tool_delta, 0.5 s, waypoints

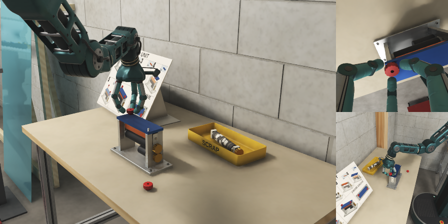R -126 404 1178, -2 98 -17, -14 -17 -97, 34, tips 0 -26 152, 22 12 151, -22 13 152. Base. Camera 552, 0 33 94, 100 0 0

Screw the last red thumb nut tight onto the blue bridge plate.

R505502479502501488512t500494501i505503501m495503501 B500500500
